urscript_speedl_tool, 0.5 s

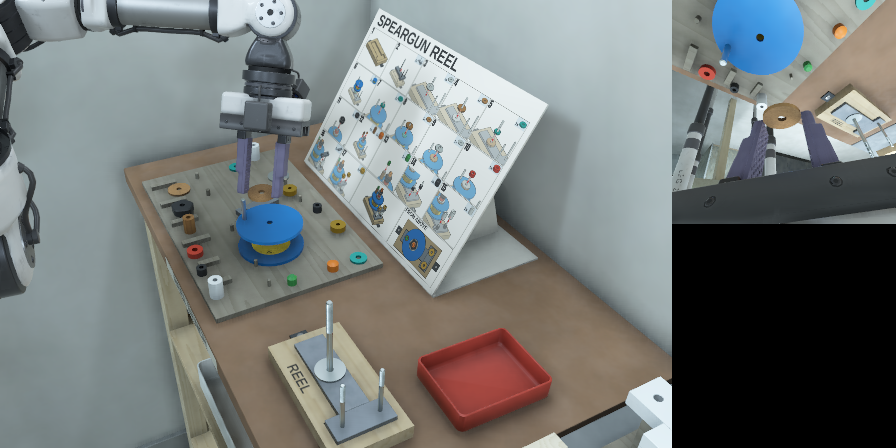R -102 495 779, -10 90 -41, 97 0 -22, 37. Base. Camera 1503, 0 58 81, 100 0 0

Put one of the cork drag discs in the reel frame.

speedl(in_tool([-0.197, 0.171, 0.053, 0.00, 0.01, 0.00]), a=5)
rq_move(191)
set_base([0.000, 0.000, 0.000])
